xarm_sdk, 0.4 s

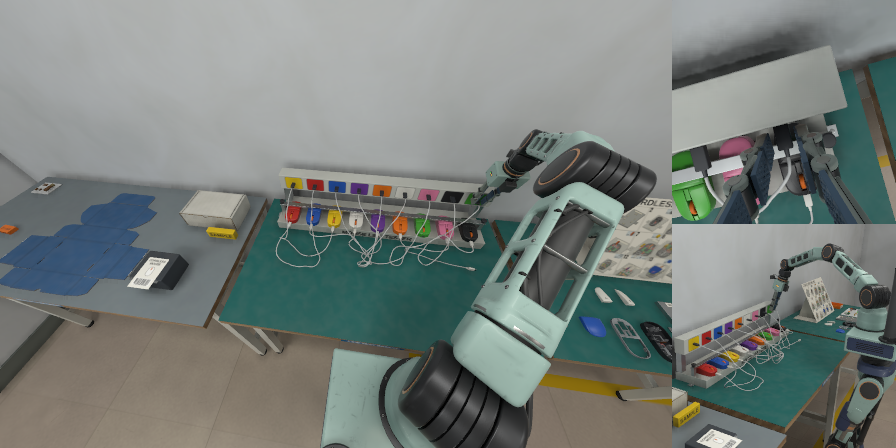R 693 -308 184, 28 1 -96, 0 -100 -1, 26. Base. Camera -3 146 770, 64 9 -76, 14 -99 0
arm.set_servo_cartesian([692.7, -307.5, 184.1, -179.4, -16.1, 0.0])
arm.set_gripper_position(160)
base.move(0.0, 0.0, 0.0)

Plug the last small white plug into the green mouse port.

arm.set_servo_cartesian([688.1, -307.3, 196.0, -179.4, -16.1, -0.1])
arm.set_gripper_position(141)
base.move(0.2, -0.1, 0.0)
